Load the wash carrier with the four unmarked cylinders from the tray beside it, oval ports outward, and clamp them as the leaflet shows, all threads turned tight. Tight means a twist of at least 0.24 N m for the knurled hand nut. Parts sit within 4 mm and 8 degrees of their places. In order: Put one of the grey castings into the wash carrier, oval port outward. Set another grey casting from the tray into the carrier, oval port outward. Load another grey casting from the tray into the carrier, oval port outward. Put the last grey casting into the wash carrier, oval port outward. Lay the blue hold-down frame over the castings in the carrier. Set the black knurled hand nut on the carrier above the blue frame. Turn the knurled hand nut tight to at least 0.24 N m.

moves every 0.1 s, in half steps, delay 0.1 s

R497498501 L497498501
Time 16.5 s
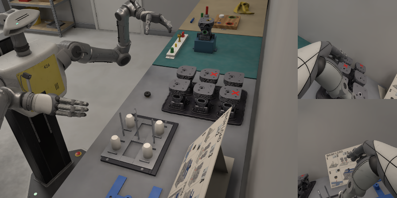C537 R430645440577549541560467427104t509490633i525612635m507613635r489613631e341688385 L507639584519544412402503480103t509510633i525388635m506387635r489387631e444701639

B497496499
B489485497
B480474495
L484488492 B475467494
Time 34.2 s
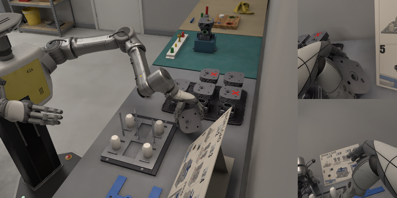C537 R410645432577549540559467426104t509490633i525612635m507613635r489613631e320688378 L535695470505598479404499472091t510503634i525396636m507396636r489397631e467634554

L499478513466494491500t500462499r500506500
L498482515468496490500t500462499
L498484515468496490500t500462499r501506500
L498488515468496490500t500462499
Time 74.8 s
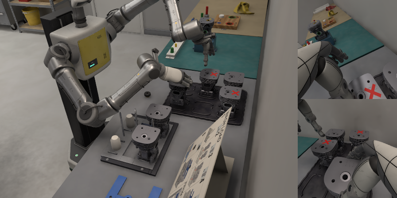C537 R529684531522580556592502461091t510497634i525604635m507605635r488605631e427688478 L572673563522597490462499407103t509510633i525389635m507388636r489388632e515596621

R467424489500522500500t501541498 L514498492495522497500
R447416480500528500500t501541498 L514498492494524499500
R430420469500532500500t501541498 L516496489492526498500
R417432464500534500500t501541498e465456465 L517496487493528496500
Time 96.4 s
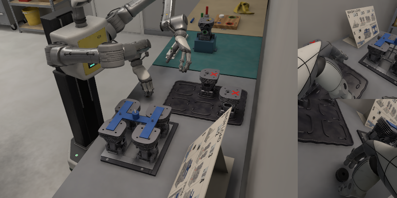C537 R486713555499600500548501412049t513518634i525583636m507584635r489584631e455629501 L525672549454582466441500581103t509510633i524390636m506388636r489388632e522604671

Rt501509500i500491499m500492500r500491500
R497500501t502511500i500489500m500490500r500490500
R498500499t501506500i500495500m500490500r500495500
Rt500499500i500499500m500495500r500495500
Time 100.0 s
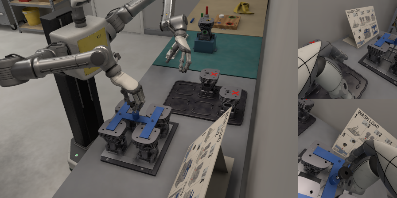C537 R477668467500600500587501451028t515529634i525573636m506573635r489568631e369619462 L524672549454582466441500581103t509510633i524390636m506388636r489388632e522604671

Rt499517496i498488497
R498498503t499519495i498487497m500494498
R499498506t499521494i498486496
Rt499521494
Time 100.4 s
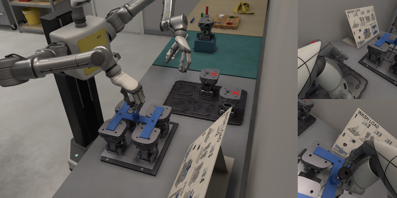C537 R477668467500600500587501451028t515529634i525573635m506573635r489568631e369619462 L524672549454582466441500581103t509510633i524390636m506388636r489388632e522604671

R500498504t499521494
Rt499520494
Rt499520494
R499498502t499520494i498487496
R500500500t499520494
R500502500498502499500t499520494
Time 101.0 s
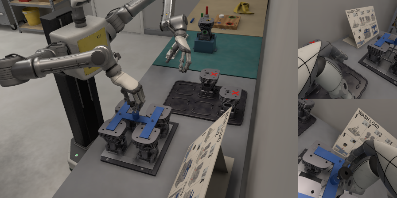C537 R477668468500600500587501451028t515529634i526573635m506573635r489568631e369619463 L524672549454582466441500581103t509510633i524390636m506388636r489388632e522604671

R500506500t499520494
R499508502t499520494
R499508502t499520494
R499506502t499520494
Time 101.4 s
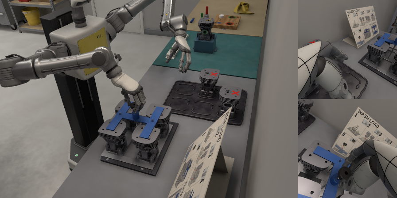C537 R477669467500600500587500450028t515529634i525573635m506573635r489568631e370620462 L524672549454582466441500581103t509510633i524390636m506388636r489388632e522604671

R499508502t498520494
R498508503t498520494
R498508503t498520494e504498500
R497508501t498520494
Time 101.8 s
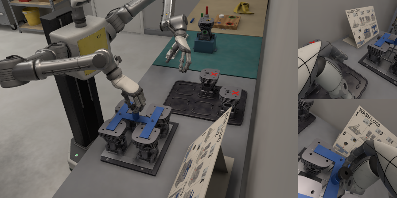C537 R477671467500600500587500451028t515529634i525573635m506573635r489568631e370620462 L524672549454582466441500581103t509510633i524390636m506388636r489388632e522604671

R499506502t498520494
R499508502t498520494i498486496
Rt499524493i498484496m501493498
R499498502t499528490i497482494m500492497
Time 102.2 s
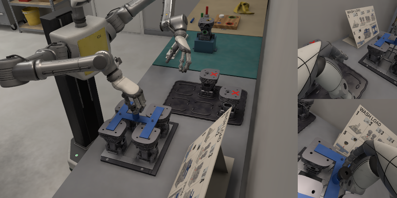C537 R477673467500600500587500450028t515529634i525573635m506573635r489568631e370620462 L524672549454582466441500581103t509510633i524390636m506388636r489388632e522604671

Rt500529490i497481494m500491497
R499498502t499529490
Rt499529490
Rt499529490
Rt499529490
R496498502500514500500t498523493i498484496m500493498
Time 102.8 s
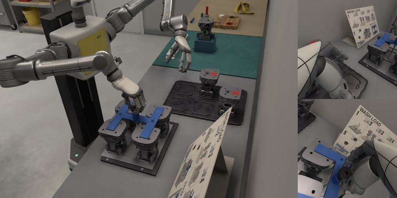C537 R477673467500600500587500450027t515529634i525573635m506573635r489568631e370620462 L524672549454582466441500581103t509510633i524390636m506388636r489388632e522604671

R496500502500554500500t498520494i498486496m500494498
R496500502500592500500t497519494
R499500502499610502500t498522493i498484495
R499500502499614502500t498524492i498482494m500492497e612474519
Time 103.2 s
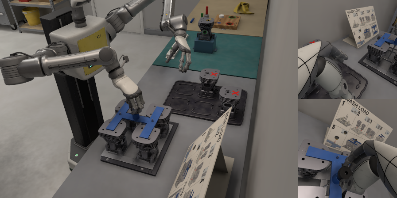C537 R477673467501600501564500423028t515529634i525573636m507573635r489568631e376617463 L524672549454582466441500581103t509510633i524390636m506388636r489388632e522604671

R496500502499614502500t499528490i498481494m500492497
R496500502498614503500t499529490m500492497e612482530
R496500502500612504500t499529490e607466543
R496500502500612504500t499529490e599452557
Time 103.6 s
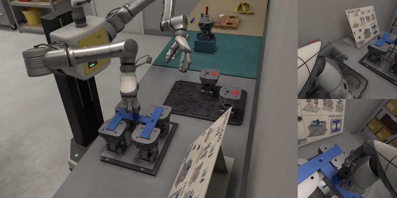C537 R477673467501600501485501401027t515529634i526572635m507572635r489568631e398612467 L525672549454582466441500581103t509510633i524390636m506388636r489388632e522604671

R495500501498612503500t499529490e589454561
R495500501499612502500t499529490e581464560
R495498501500612500500t499529490e568488543
R495498501500612500500t499529490m500493498
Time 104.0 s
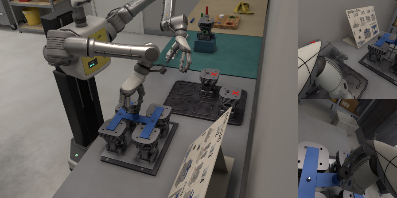C537 R478673468500600500416500445027t515529634i526572635m507572634r489567631e416603479 L525672549454582466441500581103t509510633i524390636m506388636r489388632e522604671

R495500501502612501500t499529490
R495500501503612499500t499529490e517548483
R493500503501612498500t499528491i497483495m500494498
R493500503500610500500t499519495i498489497m500496499
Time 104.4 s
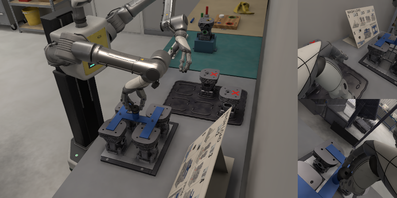C537 R478673468500600500403500526027t515528634i526572635m507572635r489567631e422609479 L525672549454582466441500581103t509510633i524390636m506388636r489388632e522603671

R495500501503610499500t500505499i499498500m500499500
R495500501503586499500t500501500i500501500m500501500e464516474
R495500501503502499500t500501500i500502500m500501500r500501500
R497500501502424497500t500501500m500502500r500502500
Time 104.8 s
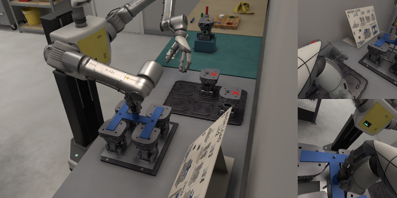C537 R478673467499600499443500582029t515526634i526571635m507572635r489567631e415613473 L524672549454582466441500581103t509510633i524390636m506388636r489388632e522604672

R502500504501392498500t500501499i500502500e552488534
R504498505500388500500t500499499i500504500m500504500r500504500
R500496504500386500500t500497499i500504500m500505500r500507500
R498496503500384500500i499503500r500508500e504458528
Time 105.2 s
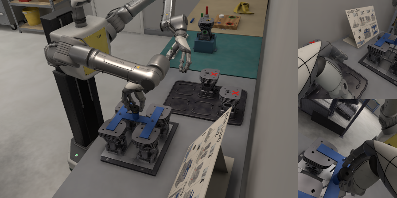C537 R478673467500600500410500544032t514525634i526573635m507574635r489569631e422610478 L525672549454582466441500581103t509510633i524390636m506388636r489388632e522603671

R498498503500386500500t500499500m500501500
R498498503499386502500i499501500
R499498502500386500500
R499496502500386500500t500501500e443464494
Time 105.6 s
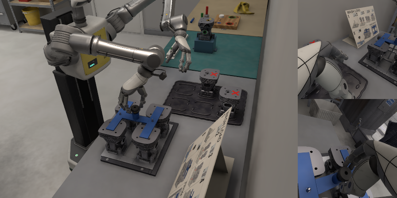C537 R478673468500600500411500454039t514523634i525577635m507578635r489578631e418600482 L524672549454582466441500581103t509510633i524390636m506388636r489388632e522604671

R496498502498386499500
R495498504498384499500
R495498504501386498500
R496496502501386498500e397512466
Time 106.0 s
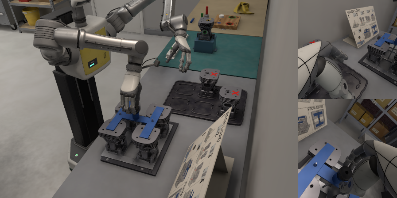C537 R478673468499600500475499403038t514523634i525578635m507578635r489578631e403595479 L524672549454582466441500581103t509510633i524390636m506388636r489388632e522603671

R496498500501386498500
R495498501501386498500t500501500m500498500r500497500
R495498501501388498500t501505500m500496500r500495500
R497496501501410498500t501508500m500496500r500495500e430542477
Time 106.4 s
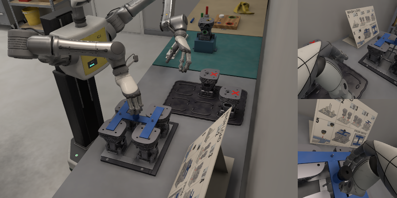C537 R477673468499600500555501416038t514524634i525578635m507577635r489577631e381600471 L524672549454582466441500581103t509510633i524390636m506388636r489388632e522604671

R499496502500488496500t500502500i500497500m500499500
R501496505500564496500t500510498i499492499m500498499
R504496509498602499500t501519494i499486497m499495498e592454530
R503496507497610501500t502526491i498483495m499492497e613454537
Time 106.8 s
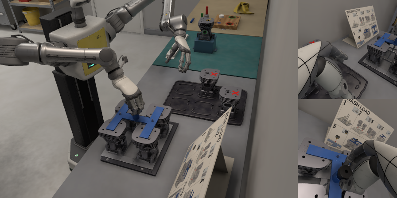C537 R477673467500600501566501425031t515529634i525577636m507576635r489572631e376602470 L524672549454582466441500581103t509510633i524390636m506388636r489388632e522604671

R501496503497612501500t502524491
R502496501497612501500t502525491i498481495m500490497r500497500
R500496500499614502500t502526491e611498536
R500496500499614502500t502526491
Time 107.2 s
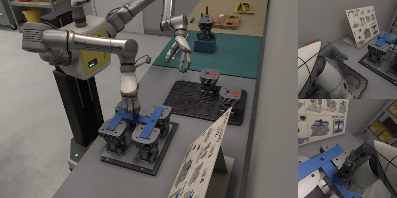C537 R477673468500600501500501400027t516531633i525576635m506574635r489572631e399595477 L525672549454582466441500581103t509510633i524390636m506388636r489388632e522603671

R498496499499612502500t502527490m500492498
R498496499499612502500t502527490
R497498498499612502500t502527490e566544507
R497498498500612500500t502527490
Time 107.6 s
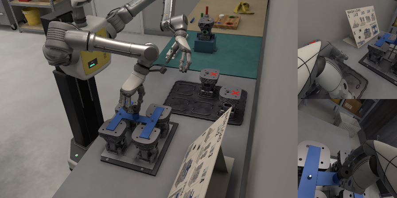C537 R478673468500600500418500442027t515531633i526575635m506573635r489570631e417599482 L525672549454582466441500581103t509510633i524390636m506388636r489388632e522603671

R495496497500612500500t502527490
R494498499500612500500t502527490e519548484
R494498499500612500500t502527490
R494496499501612498500t501521493i498487497m500494498
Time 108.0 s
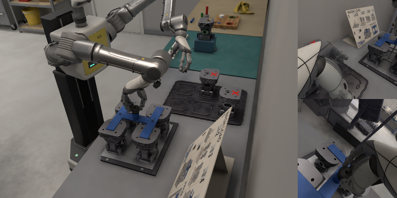C537 R478673467500600500402500522027t515530633i526574635m506573635r489569631e423608480 L525672549454582466441500581103t509510633i524390636m506388636r489388632e522603672

R491498499501612498500t500507498i499496499m500498499
R491498499503598499500t500499500i500501500m500501500e457516470
R493496500503520499500r500501500
R495496501501436498500t500501500i500502500m500502500r500502500
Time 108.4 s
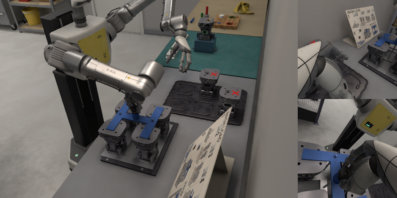C537 R478673467500600499440500580029t515529634i525574635m506573635r489569631e416613473 L525672549454582466441500581103t509510633i524390636m506388636r489388632e522603672

R501498505501396498500t500501500i500502500
R503498507500388500500t500500499i500504500m500503500r500504500e546478537
R500498507499386502500t500499499i500503500m500503500
R497496505499386502500i500501500m500502500r500503500
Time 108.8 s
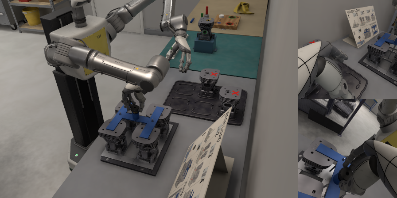C537 R478673467500600500408500538034t515527634i525577635m506576635r489572631e422610478 L525672549454582466441500581103t509510633i524390636m506388636r489388632e522603671

R497496505500386500500
R496498502500386500500t500498500r500502500e474456512
R497498501500388500500
R498498503498386499500t500499501r500503500
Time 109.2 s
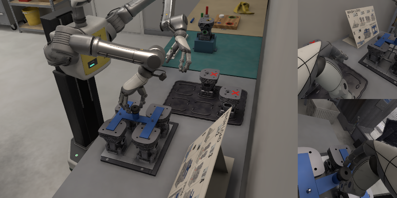C537 R478673468500600501410500457037t514525633i525578635m506578635r489575631e419601482 L524672549454582466441500581103t509510633i524390636m506388636r489388632e522603671

R496498502498386499500
R496496502500386500500e419480479
R496496502500386500500m501500500
R496498502501386498500
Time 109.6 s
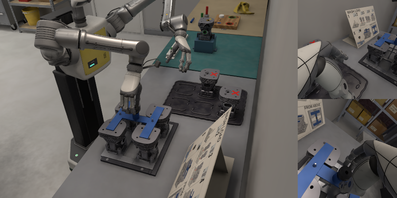C537 R478673468499600500471500404038t514524634i525578635m506578635r489578631e404595479 L524672549454582466441500581103t509510633i524390636m506388636r489388632e522603671

R495498501501388498500
R495498501501386498500t500501500i499498500m500499500r500498500e391536465
R495498501501388498500t501505500i499495500m500495500r500495500
R495498501502396497500i500498500r500495500
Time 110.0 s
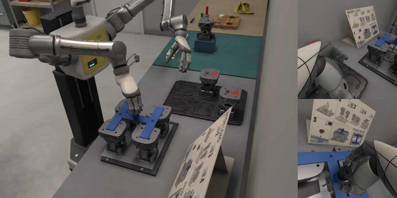C537 R477673468498600500552501414038t514524634i525578635m507577635r489578631e382599472 L524672549454582466441500581103t509510633i524390636m506388636r489388632e522604671

R497496501502432497500i500499500m500501500r500495500
R499496502500472496500t501503500r500495500
Rt500503501m500502500
Rt500499500i500498500m500499500r499500500
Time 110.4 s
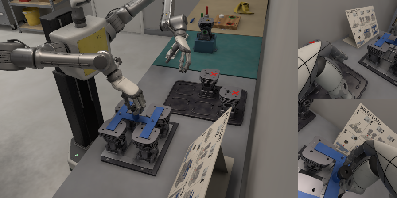C537 R477673467499600499587500450033t515529634i525578636m507577635r489571632e370606468 L524672549454582466441500581103t509510633i524390636m506388636r489388632e522604671

Rt501509497i499492498m500496499
Rt502521493i499486497m500492498
R498498503502520501500t503530489i498482495m500490497
R498498503500562500500t503528490e548464517
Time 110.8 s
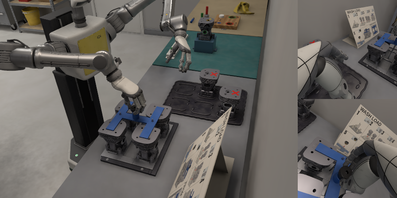C537 R477673468500600500587500451029t515531634i525576635m507576635r488571632e370607468 L524672549454582466441500581103t509510633i524390636m506388636r489388632e522604671

R500498504500594500500t502528490i498481495m499490497r501499500
R501498503499608502500t502527490m499489497e603450534
R502498501499612502500t502527490
R500498500496614502500t502527490
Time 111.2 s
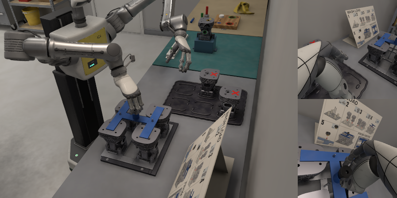C537 R477673468500600501544501410027t516532634i526575635m506576635r489570632e383598472 L524672549454582466441500581103t509510633i524390636m506388636r489388632e522604671

R500498500498614503500t502528490m500491497e619486539
R498498499499614502500t502528489i497483495
R498498499499614502500t502528489
R497498498499612502500t502528489
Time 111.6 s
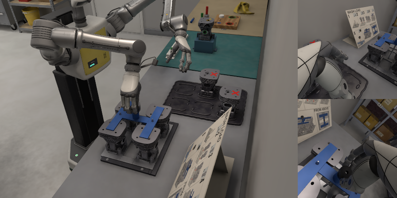C537 R478673468501600501462501407027t515531634i526574635m506575635r489570632e405595480 L525672549454582466441500581103t509510633i524390636m506388636r489388632e522603671

R497498498501612503500t502529489m501492497e575538515
R494498499501612503500t502529489
R494498499500612500500t502529489
R494498499500612500500t502529489
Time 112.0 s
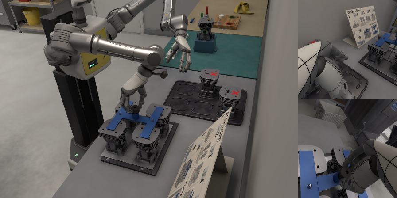C537 R478673468500600500406500466027t515531634i526574635m506574635r489570632e420602482 L525672549454582466441500581103t509510633i524390636m506388636r489388632e522604671

R492498498500612500500t502529489e517550480
R491498499502612501500t503529489e498542476
R491498499503614499500t501518495i498490498m500495499e477536468
R491498499501612498500t500504499i500499500m500499500e459526464
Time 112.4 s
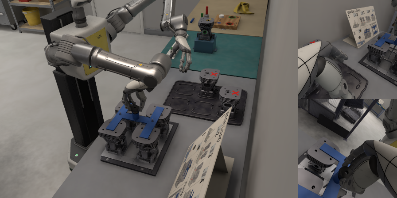C537 R478673467500600499411500546027t515530634i526574635m507574635r489570632e422611478 L525672549454582466441500581103t509510633i524390636m506388636r489388632e522603672

R492498502501578498500t500500499i500501500m500501500r500501500
R493498503503494499500t500500499
R498498503503420499500t500501500i500502500m500502500r500502500
R504498505501392498500t500502500i500502500r500502500
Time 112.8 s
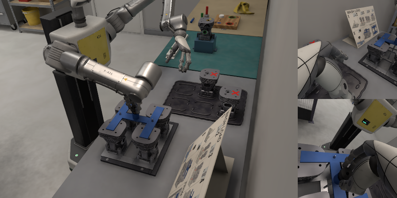C537 R477673467500600500441500580032t515527634i526574635m507575635r489571632e416613474 L524672549454582466441500581103t509510633i524390636m506388636r489388632e522603672

R503498507500386500500t500499500i500504500m500504500r500504500e538472537
R499498506499386502500i500503500m500503500
R497496505499386502500m500501500
R498496503500386500500m500499500
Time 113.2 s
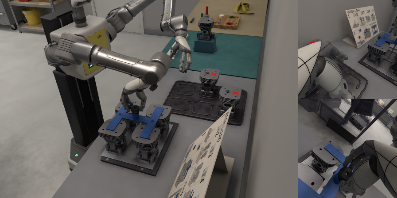C537 R478674467500600500401500513037t514525634i526578635m507579635r489575632e422607480 L525672549454582466441500581103t509510633i524390636m506388636r489388632e522603671

R498496503500386500500t500499500r500502500e469456512
R498498503500386500500
R496496502500386500500i499499500r500503500
R496496502498388499500t500499500e428474485
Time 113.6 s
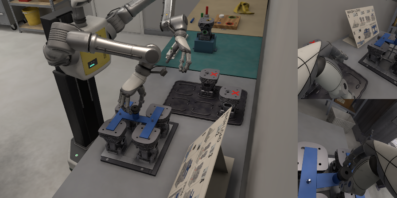C537 R478674468500600501425500434037t514525634i526578635m506578635r489577632e415598482 L524672549454582466441500581103t509510633i524390636m506388636r489388632e522604671

R496498502498386499500
R496498502500386500500
R495498501500386500500e396514463
R495498501501386498500
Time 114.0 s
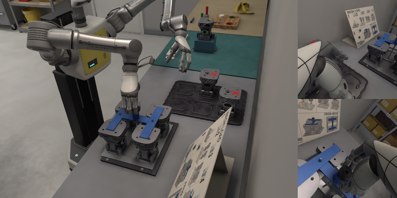C537 R478673468499600500498500400037t514524634i525578636m506578635r489578632e397595477 L524672549454582466441500581103t509510633i524390636m506388636r489388632e522604671

R495496501501386498500t500502500m500498500r500497500
R496498500501388498500t501504500m500495500r500494500e403550467
R496498500501418498500m500499500
R499496502502498497500t501503501m500501500r500494500
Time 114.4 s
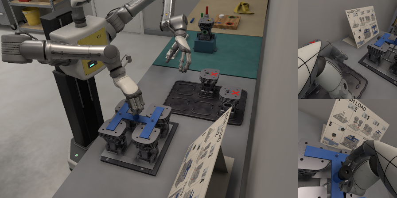C537 R477674468498600499573501431036t515526634i525578636m506577635r489576632e375602470 L524672549454582466441500581103t509510633i524390636m506388636r489388632e522604671

R501496505502570497500t500503501m500501500
R503496507498604499500t501503500e595452532
R504498505497612501500t500501500i499498500m500499500r500501500
R502498501497612501500t501512496i499491498m500496498
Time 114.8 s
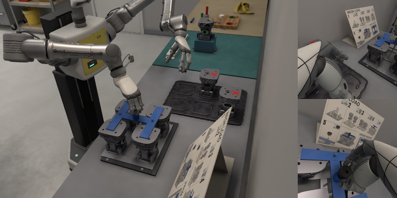C537 R477674468500600501556501417033t515529635i525578636m506577635r489570632e382599472 L524672549454582466441500581103t509510633i524390636m506388636r489388632e522604671

R500498500499612502500t502524492i499486497m500492498e616484539
R500498500499614502500t503530488i498483495m500491497
R500498500498614503500t503529489m500493498
R498498499499614502500t503530489i498483496m500492498r500499500
